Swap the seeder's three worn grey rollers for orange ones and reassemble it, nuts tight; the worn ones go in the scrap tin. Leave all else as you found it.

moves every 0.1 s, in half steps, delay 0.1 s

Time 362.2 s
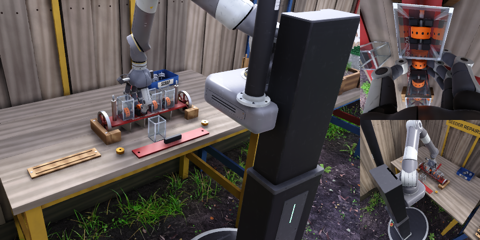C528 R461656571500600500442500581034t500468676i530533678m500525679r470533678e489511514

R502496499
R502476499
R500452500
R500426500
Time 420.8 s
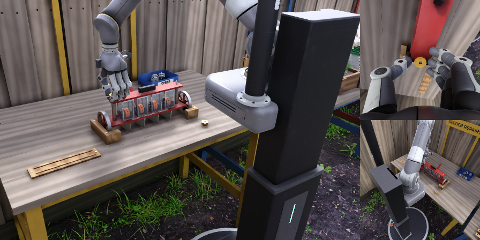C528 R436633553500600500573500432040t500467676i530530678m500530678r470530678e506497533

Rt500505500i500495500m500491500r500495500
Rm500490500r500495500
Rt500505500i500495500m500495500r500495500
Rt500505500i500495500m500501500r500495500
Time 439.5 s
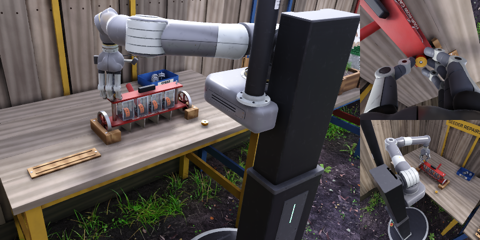C528 R436633553500600501496501400028t500476676i530518677m500527678r470516677e477553464

Rt500497500i500505500m500504500r500505500
Rt500491500i500511501m500508500r500512501
Rt500489499i500510501m500505499r500512501
R500500500t500493500i500508501m500501500
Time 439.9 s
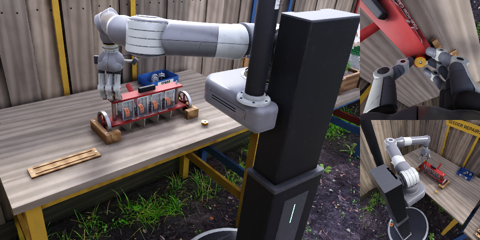C528 R437633553500600501495501400037t500471676i530524677m500532679r470523677e478553464

Rt500497500m500498500r500505501
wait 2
Rt500501500i500501500
hold
R500498500
R500482500
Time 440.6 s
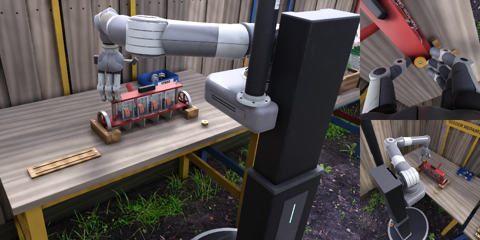C528 R437633553500600501495501400044t500465676i530532678m500533678r470532678e478553464

R503464501e502488499
R512460500500494500500e503494494
R523466501498484501500e502490496
R540480502498472501500e507474492
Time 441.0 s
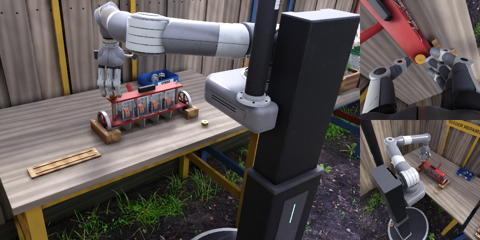C528 R437627553500600501497501400044t500465676i530532678m500533678r470532678e478551463

R558492504500458500500
R578500504502446499500
R592502503501436497500
R601502505499428498500
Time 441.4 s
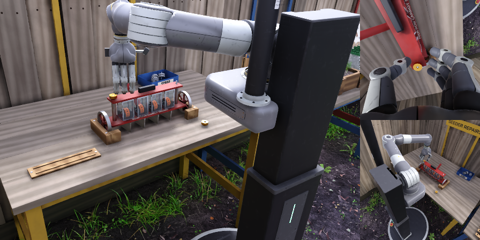C528 R450625554499600500527501404044t500465676i530532678m500533678r470532678e480543460

R604504505499426498500
R603508508502426499500
R602512509502426499500
R599520513501424497500
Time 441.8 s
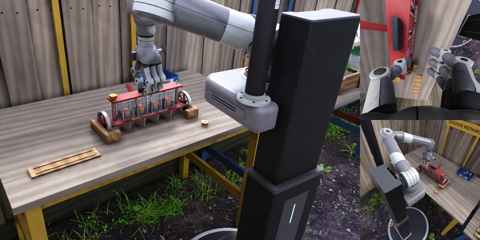C528 R472626555499600500573501432044t500465676i530532678m500533678r470532678e485528461

R597528517501424497500e507454544
R592534521501426497500e502460556
R587540524500430500500e496468571
R582548527500432500500e491480581
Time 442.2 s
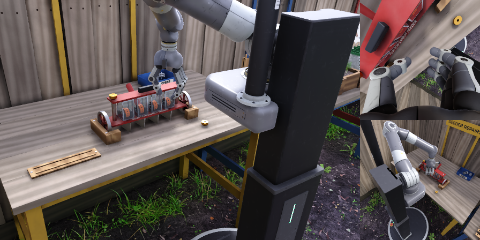C528 R493632558500600500599500483044t500465676i530532678m500533678r470532678e487516471

R577554530502432499500
R570556530502434499500
R566556532502438499500
R566558532502440499500
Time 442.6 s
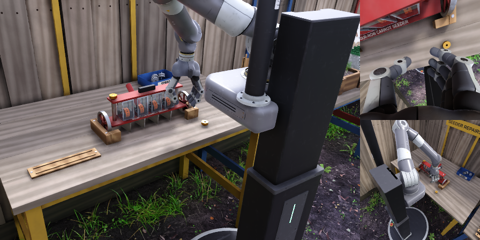C528 R510644564499600500594501534044t500465676i530532678m500533678r470532678e485513491

R565558530502440499500
R564556528502440499500
R560552528500444500500e504530597
R553546525500452500500e505528582
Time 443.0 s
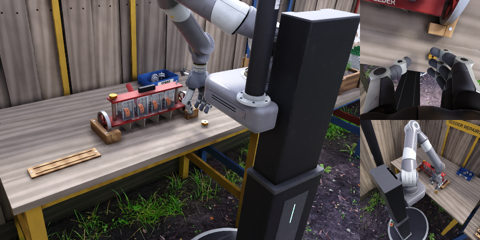C528 R524657571500600500570500572044t500465676i530532678m500533678r470532678e484518513

R539536520502462499500e506526559
R526524513502474499500e502520536
R512510505500488500500
R504502500
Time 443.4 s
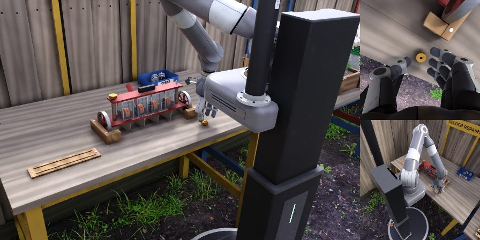C528 R533665575500600500546500589044t500465676i530532678m500533678r470532678e485524528

hold
hold
R500500500502492499500
R500502500500484500500
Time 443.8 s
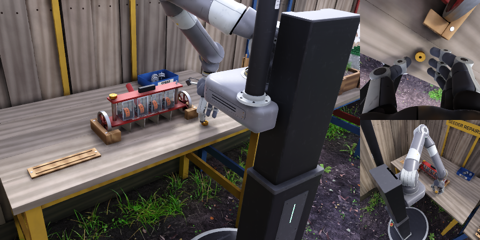C528 R534665575500600500545500589044t500465676i530532678m500533678r470532678e485524529

R500502500500476500500
R501502502500470500500
R500502500500466500500
R500504500500464500500
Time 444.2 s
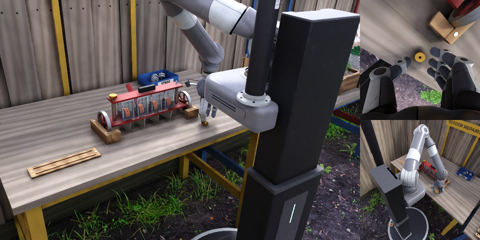C528 R534666575500600500528500596044t500465676i530532678m500533678r470532678e486524529

R500504500500462500500
R500504500500462500500
R500504500500462500500
R502504499500462500500
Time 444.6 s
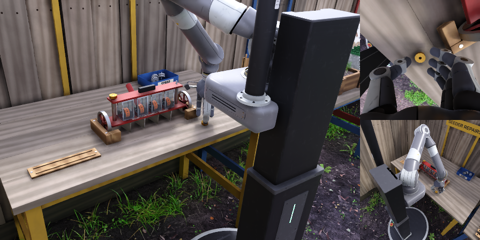C528 R534667575500600500500500600044t500465676i530532678m500533678r470532678e486523530

R502506499500464500500e498508501
R502506499500464500500
R500506500500462500500
R500506500500464500500
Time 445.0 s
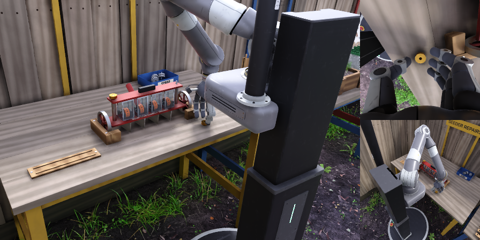C528 R534668575500600500472500596044t500465676i530532678m500533678r470532678e486524531

R501510502500468500500
R501512502500472500500
R500518500500482500500
R500524500500490500500
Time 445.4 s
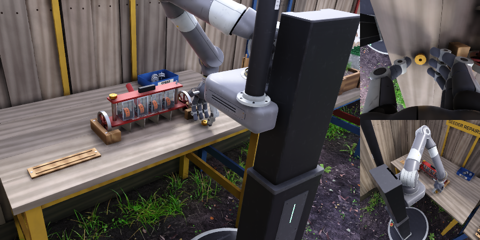C528 R534670575500600500449500586044t500465676i530532678m500533678r470532678e486526533

R502516499
R500504500
hold
Rr500501500
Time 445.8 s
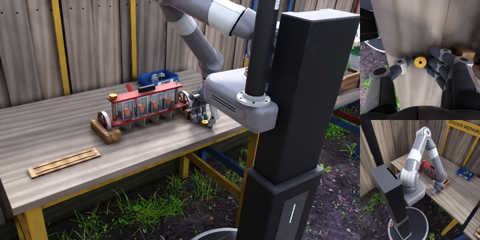C528 R534673575500600500445500583044t500465676i530532678m500532678r470532678e486528534

Rt500504500i500497500m500496500r500496500
Rt500512500i500489500m500488500r500489500
Rt500508500i500493500m500493500r500493500
Rt500513496i500494498m500493498r500494498
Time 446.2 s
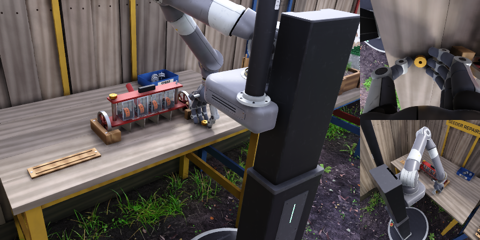C528 R534673575500600500445500583032t500471676i530526678m500526678r470526678e486528534

R500504500t500523491i500490497m500489496r500490496
Rt500530486i500486495m500483494r500485495
Rr500488496
R498500501t500525489i500491498m500475493r500491498
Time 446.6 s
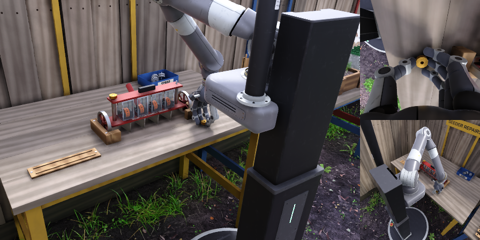C528 R534673575500600500445500583025t500481673i530514674m500529678r470513674e486528534

R498496501500500500500t500519492i500496500m500476494r500496499
R500486500500492500500t500515494r500499500
R501472502500482500500t500511496i500501501m500475493r500501501
R501450502500468500500t500505499i500504502m500477494r500504502
